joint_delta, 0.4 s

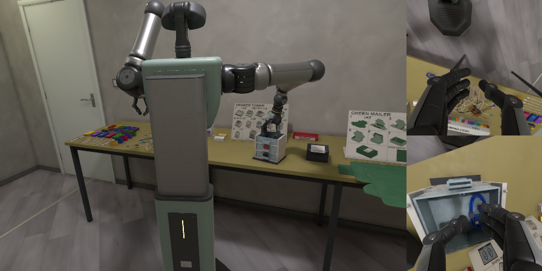R joints 99 69 -119 95 -56 10 57, 522 -416 152, 14 22 -97, 50 83 26, 26, tips 0 -22 145, 23 20 147, 0 21 147, -23 21 147. L joints 153 -16 146 133 31 27 80, 398 331 335, 1 1 -100, -1 100 1, 15, tips 0 17 144, 23 -15 146, 0 -16 146, -23 -15 146. Torso joints 832. Base. Camera -966 -206 659, 94 13 -32, 12 -99 -4

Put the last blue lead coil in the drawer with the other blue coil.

R544410504508360457583501t500499500i500500500m500500500r500500500 L500500500500500500500501t500500500i500500500m500500500r500499500 B500500500
